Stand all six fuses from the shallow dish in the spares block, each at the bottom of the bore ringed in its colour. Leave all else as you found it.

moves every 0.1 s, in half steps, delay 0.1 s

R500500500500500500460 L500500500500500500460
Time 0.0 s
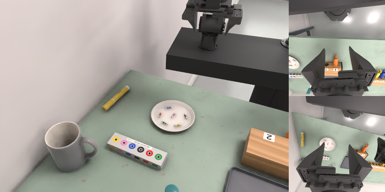C542 R544569393500600499594499467075 L607596371499600499594500465075

R493504487493506504460 L500500500500500500460
R483510467483514508460 L500500500500500500460
R468520443470528514465 L500500500500500500471
R455530417455540521500
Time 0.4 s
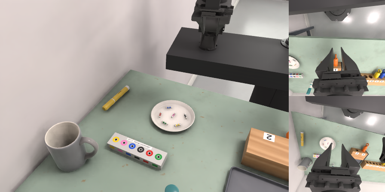C542 R543570392499600496593499464014 L607596371499600499594500465014

R441540402444554528500
R430548390437564533500
R427554384434570538500
R429554382435572542500
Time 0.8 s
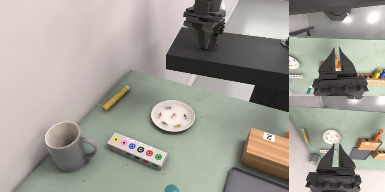C542 R537578382484596478582500443014 L607596371499600499594500465014

R430554386436574546500
R430554390438574547500
R430556398443574548500
R434558405449572549500
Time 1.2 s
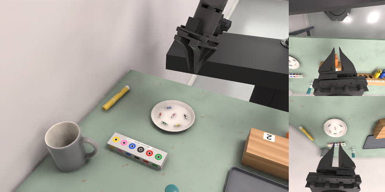C542 R530590371459585468562500422014 L607596371499600499594500465014

R440560414454566546500
R450560426462560544500
R459554439469550539500
R469548449476540531500
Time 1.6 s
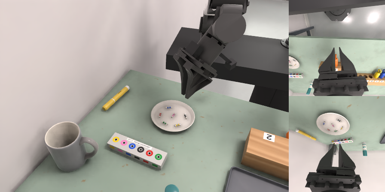C542 R525602362436571472541500409014 L607596371499600499594500465014

R476540462483532526500
R484534471
R489526478491516514500
R493520485494510509500
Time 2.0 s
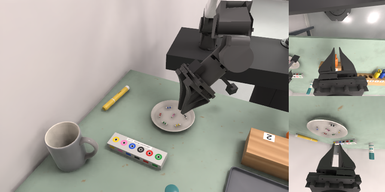C542 R524609359427564477530500405014 L607596371499600499594500465014

R496514491495506505500
R497508495496504503500
R497504496498504502500
hold
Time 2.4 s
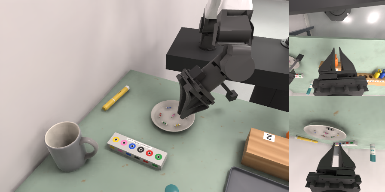C542 R523612358426563478529501404014 L607596371499600499594500465014

hold
hold
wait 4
R495508497496502503500
R494516493495502503500
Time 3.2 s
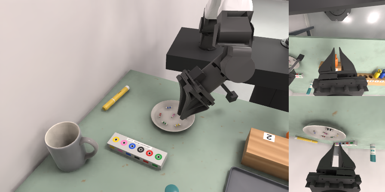C542 R523612358425563478528500404014 L607596371499600499594500465014

R494528491493502504500
R494534491
R495532495
R495526497495502503500
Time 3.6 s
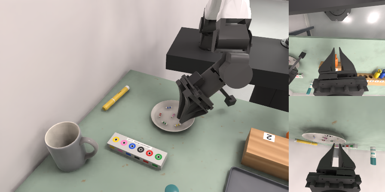C542 R523617358425563478528500404014 L607596371499600499594500465014

R496518499
R498510498496502503500
hold
hold
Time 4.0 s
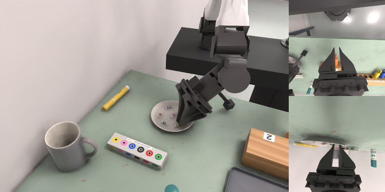C542 R523619358425562478528499404014 L607596371499600499594500465014

R498502500500500500500
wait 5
R502504502500500500497
hold
R500504502500500500497
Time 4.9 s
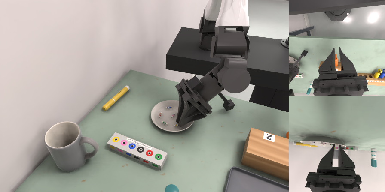C542 R523619358424562477528499404011 L607596371499600499594500465014

hold
R500502502502500500497
hold
R500502502502500500500
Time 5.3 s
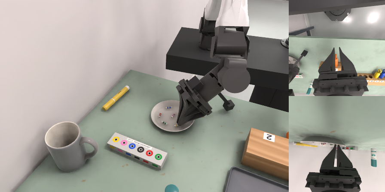C542 R523619358424561477528499404004 L607596371499600499594500465014

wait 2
R505494495504488497507
R510484488505474493500
R514468477506446489500
R512458467507420484500
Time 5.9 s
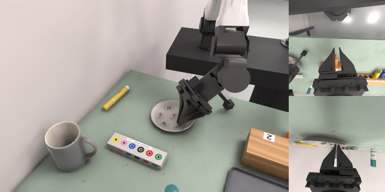C542 R523618358426562475531500405004 L607596371499600499594500465014

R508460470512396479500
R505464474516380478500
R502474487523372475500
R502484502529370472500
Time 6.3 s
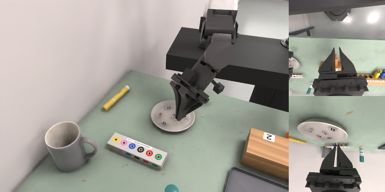C542 R520611356449571452568499427004 L607596371499600499594500465014

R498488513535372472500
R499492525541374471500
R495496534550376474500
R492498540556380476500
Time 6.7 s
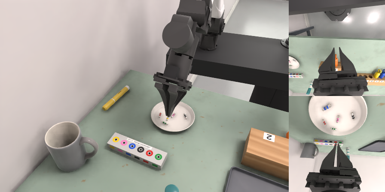C542 R514607355479580444593499464004 L607596371499600499594500465014

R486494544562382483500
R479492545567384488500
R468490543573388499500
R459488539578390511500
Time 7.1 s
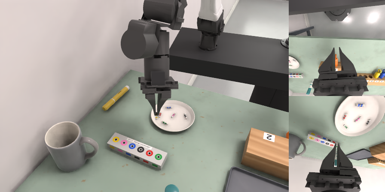C542 R506605353505592461599500512004 L607596371499600499594500465014

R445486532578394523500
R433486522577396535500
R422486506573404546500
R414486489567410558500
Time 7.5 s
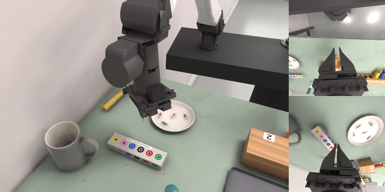C542 R497603350504600491583502556004 L607596371499600499594500465014

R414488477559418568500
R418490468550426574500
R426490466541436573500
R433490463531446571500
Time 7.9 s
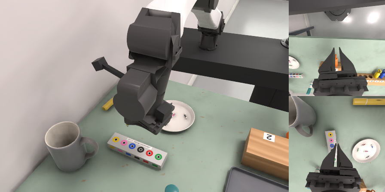C542 R488603346475596513555503583004 L607596371499600499594500465014

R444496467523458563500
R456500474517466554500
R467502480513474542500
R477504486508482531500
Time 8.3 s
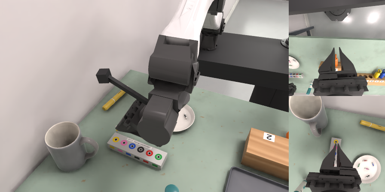C542 R483606343449584518536502593004 L607596371499600499594500465014

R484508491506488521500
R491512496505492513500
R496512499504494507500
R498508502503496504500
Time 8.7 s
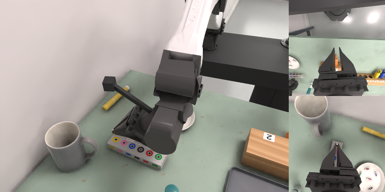C542 R481608343441579518530501595004 L607596371499600499594500465014

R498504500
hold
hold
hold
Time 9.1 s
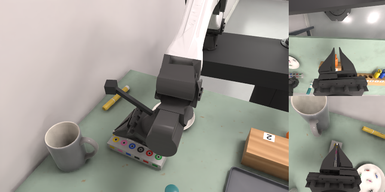C542 R482610343441578518530500596004 L607596371499600499594500465014

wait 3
R502504498498498490500
R504510497494500481500
R507514496490498473500
R509514496490498469500
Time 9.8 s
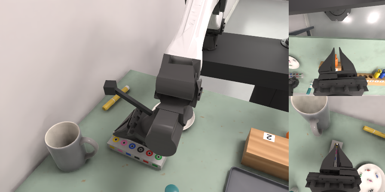C542 R481611343444581517530501595004 L607596371499600499594500465014

R508508498490498473500
R506504499
hold
hold
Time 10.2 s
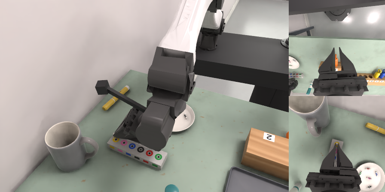C542 R481612343452587514531502595004 L607596371499600499594500465014

hold
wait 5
R504500497
R507504494497498496500
R507508494
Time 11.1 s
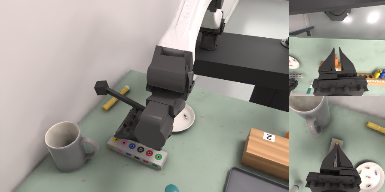C542 R482612343453587514530501595004 L607596371499600499594500465014

R505512497
R501512496498498498500
R499512496498500500500
R500512498
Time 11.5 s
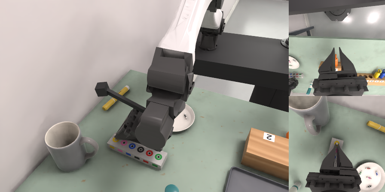C542 R482613343453588513530501595004 L607596371499600499594500465014

R500514498500500500500
R500514500
hold
hold
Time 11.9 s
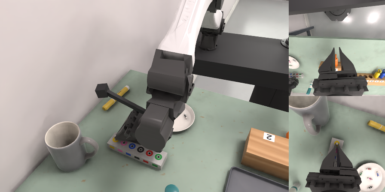C542 R482615343454588513530501595004 L607596371499600499594500465014

hold
R498506498500500500510
hold
hold
hold
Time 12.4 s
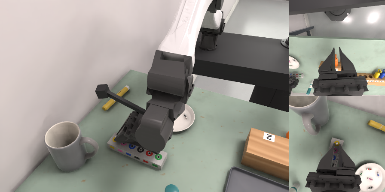C542 R482615343454588514530501595014 L607596371499600499594500465014

R500502498
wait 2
R511494516502508491500
R527484531502518481500
R550476543499536467500
R571472547494556452500
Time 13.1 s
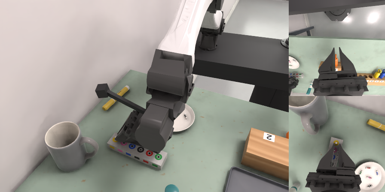C542 R484614345458589515534500594014 L607596371499600499594500465014

R579466537478574443500
R582470524465588438500
R580480512452596436500
R575486495439598441500
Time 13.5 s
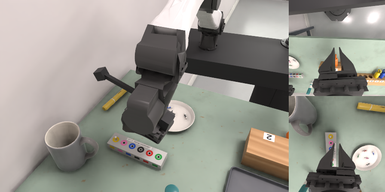C542 R490608347484598510563502577014 L607596371499600499594500465014

R564482483428598449500
R554480477422598457500
R543478473415598464500
R533476473411598473500
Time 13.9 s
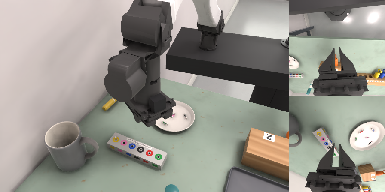C542 R499606351504599484591503541014 L607596371499600499594500465014

R526474478410598482500
R521472481410598490500
R520472490410598500500
R520474498414598507500
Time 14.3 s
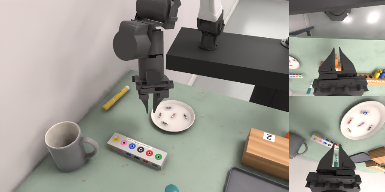C542 R508605358494586449600502491014 L607596371499600499594500465014

R522480508423592512500
R519486514432586516500
R518490517444574517500
R518494517454562515500
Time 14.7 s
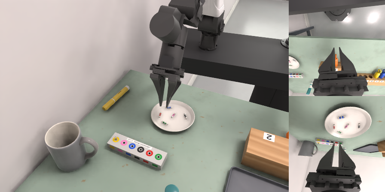C542 R515608364473573437592500460014 L607596371499600499594500465014

R517496511464548513500
R514500507
R511504506483524508500
R507508505489516504500
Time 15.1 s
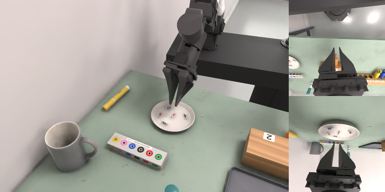C542 R520611368459565436584499446014 L607596371499600499594500465014

R503508504495510503500
R500508502498506500500
hold
R498500498498502500500
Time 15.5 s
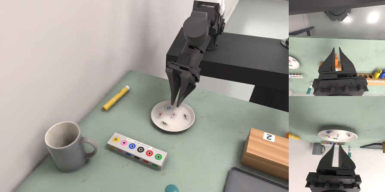C542 R521612369457564436582499443014 L607596371499600499594500465014

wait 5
R498502488492500502500
R498506482490498500500
R498516480488498500500
R498522480
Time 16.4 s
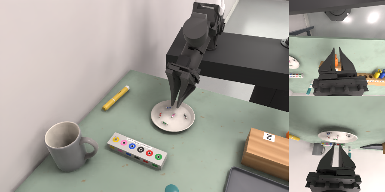C542 R521614369457564436582499443014 L607596371499600499594500465014

R499524484490498500500
R500520488492500500500
R500512490494500499500
R498506492
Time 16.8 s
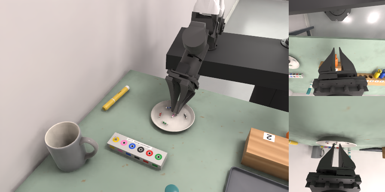C542 R521619368458564435583498444014 L607596371499600499594500465014

hold
R501502496498500498500
hold
hold
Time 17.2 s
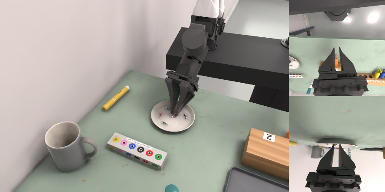C542 R521619367457562434583497444014 L607596371499600499594500465014

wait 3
R502502500500500498497
hold
R502502500500500498497
hold
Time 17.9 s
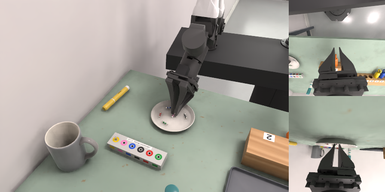C542 R521619367457562434583497444006 L607596371499600499594500465014

R504502499500500498497
hold
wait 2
R515508515513490491500
R526510529524480487507
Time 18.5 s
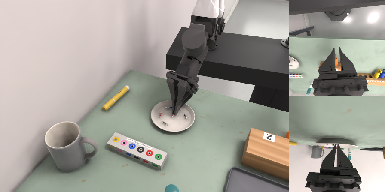C542 R521619367457562434583497444004 L607596371499600499594500465014

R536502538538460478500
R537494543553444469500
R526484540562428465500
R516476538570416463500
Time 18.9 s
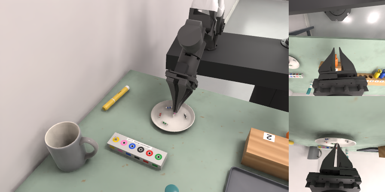C542 R521616367469571436589498454004 L607596371499600499594500465014

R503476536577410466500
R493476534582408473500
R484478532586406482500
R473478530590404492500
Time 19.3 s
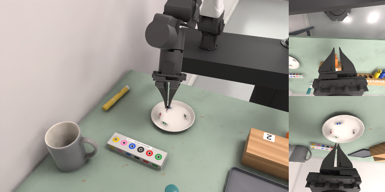C542 R514609363496588452599498487004 L607596371499600499594500465014

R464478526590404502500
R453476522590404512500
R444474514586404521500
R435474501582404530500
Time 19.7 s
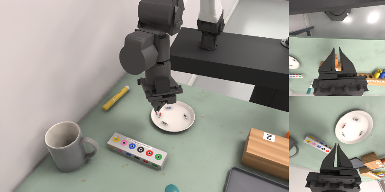C542 R506605357505599485596500528004 L607596371499600499594500465014

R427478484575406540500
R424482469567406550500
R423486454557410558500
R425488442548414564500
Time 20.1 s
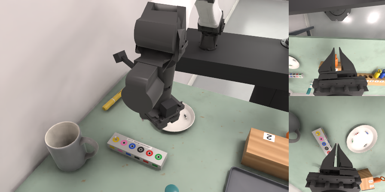C542 R497604349486598512576503565004 L607596371499600499594500465014

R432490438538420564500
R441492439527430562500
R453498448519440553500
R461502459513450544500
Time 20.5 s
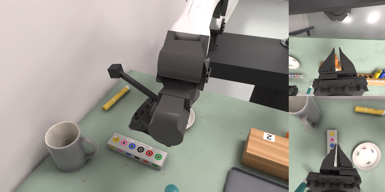C542 R491605343456588520546503589004 L607596371499600499594500465014

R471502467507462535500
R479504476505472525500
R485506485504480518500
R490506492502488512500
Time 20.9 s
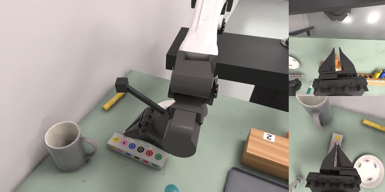C542 R488608341441579516529501596004 L607596371499600499594500465014

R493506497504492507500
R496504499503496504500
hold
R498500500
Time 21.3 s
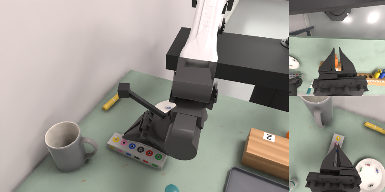C542 R488610341439578516526500597004 L607596371499600499594500465014

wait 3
R497496496
hold
hold
R500504498498500500500
R500510498498502498500
R499514496498504498500
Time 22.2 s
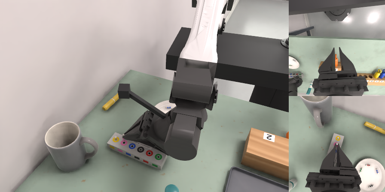C542 R488611341439578516526500597004 L607596371499600499594500465014

hold
R502512498
hold
hold
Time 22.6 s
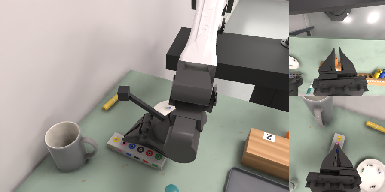C542 R487612340439578516526501596004 L607596371499600499594500465014

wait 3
R502510502498502498500
R505514503
R503516504
R502516502
R500516498
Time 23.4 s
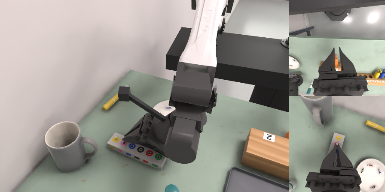C542 R488613341440578516527500596004 L607596371499600499594500465014

R498516498498502500500
R498516498
R500516500
R500512500
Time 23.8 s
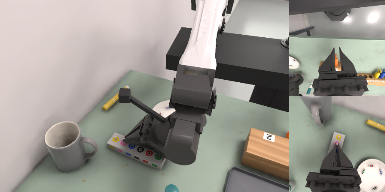C542 R487614341439578517527500596004 L607596371499600499594500465014

hold
hold
hold
R500506500498500500510
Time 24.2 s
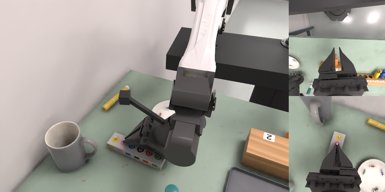C542 R487615341439578516527501596004 L607596371499600499594500465014

hold
hold
hold
hold
